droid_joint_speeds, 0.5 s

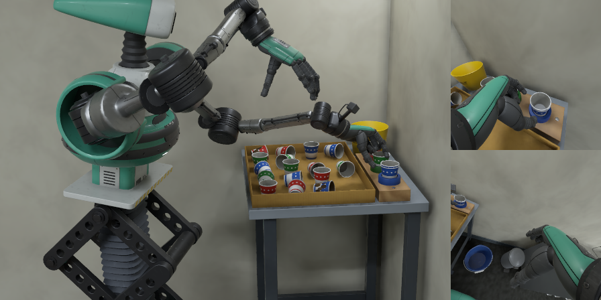R joints 121 28 -77 110 -99 100 -100, 431 -6 387, 0 0 -100, 100 0 0, 96, tips 15 -12 123, 21 106 124, 4 106 125, -13 107 122, -28 104 102. L joints 26 43 -15 100 7 -68 92, 618 385 100, 53 -16 -83, -47 -87 -13, 37, tips 15 -11 124, 15 -83 125, 6 -43 74, -10 -40 65, -21 -40 59. Torso joints 252. Base. Camera 719 -1469 748, -28 91 -32, 96 28 -4

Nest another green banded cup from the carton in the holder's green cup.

[0.00, 0.00, 0.00, 0.00, 0.00, 0.00, 0.00, 0.00, 0.000, 0.000, 0.000, 0.000, 0.000, 0.000, 0.000, 0.000, 0.000, 0.000, 0.000, 0.000, 0.000, 0.000, 0.000, -0.37, 0.41, 0.01, 0.35, -0.15, -0.07, -0.21, 0.61, 0.000, 0.000, 0.000, 0.000, 0.000, 0.000, 0.000, 0.000, 0.000, 0.000, 0.000, 0.000, 0.001, 0.001, 0.002, -0.001, 0.000, 0.000, 0.000]
